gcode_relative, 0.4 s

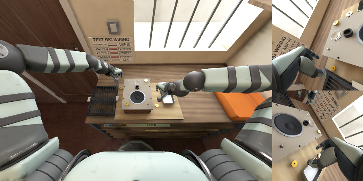R 436 -147 154, 0 1 -100, 96 28 0, 27, tips 13 12 105, 13 67 105, 5 37 62, -8 34 55. L 557 118 154, 0 1 -100, -88 48 1, 27, tips 13 -12 105, 13 -67 105, 5 -36 62, -8 -34 55. Base. Head 0 55. Camera 124 -4 636, 57 0 -82, 0 -100 0

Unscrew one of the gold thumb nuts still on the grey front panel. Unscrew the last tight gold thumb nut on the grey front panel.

T1 G91 G1 X77.1 Y37.9 Z2.7 A-0.3 B0.3 C-36.7 S27.8
T2 G91 G1 X-58.9 Y-19.0 Z1.5 A-0.6 B0.2 C-37.5 S27.0
